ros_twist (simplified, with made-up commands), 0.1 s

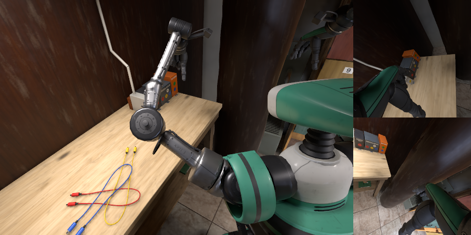R 422 -189 397, 0 0 -100, 100 0 0, 96, tips 15 -12 123, 21 106 124, 4 106 125, -13 107 122, -28 104 102. L 551 275 361, 0 0 -100, -100 -1 0, 69, tips 15 11 123, 15 -103 124, 6 -44 75, -10 -40 67, -22 -39 60. Base. Camera -179 398 678, 79 -9 -61, -17 -98 -6

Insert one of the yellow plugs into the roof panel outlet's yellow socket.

right_twist: {linear: {x: 0.000, y: 0.000, z: 0.000}, angular: {x: 0.00, y: 0.00, z: 0.00}}
right_gripper: {position: 0.096}
right_thumb: {thumb_x: 0.000, thumb_y: 0.000, thumb_z: 0.000}
right_index: {index_x: 0.000, index_y: 0.000, index_z: 0.000}
right_middle: {middle_x: 0.000, middle_y: 0.000, middle_z: 0.000}
right_ring: {ring_x: 0.000, ring_y: 0.000, ring_z: 0.000}
right_little: {little_x: 0.000, little_y: 0.000, little_z: 0.000}
left_twist: {linear: {x: -0.040, y: 0.121, z: -0.142}, angular: {x: -0.18, y: -0.05, z: 0.41}}
left_gripper: {position: 0.052}
left_thumb: {thumb_x: 0.000, thumb_y: -0.026, thumb_z: 0.005}
left_index: {index_x: 0.000, index_y: 0.053, index_z: -0.026}
left_middle: {middle_x: 0.000, middle_y: 0.000, middle_z: 0.000}
left_ring: {ring_x: 0.000, ring_y: 0.000, ring_z: 0.000}
left_little: {little_x: 0.000, little_y: 0.000, little_z: 0.000}
cmd_vel: {linear: {x: 0.000, y: 0.000}, angular: {z: 0.00}}
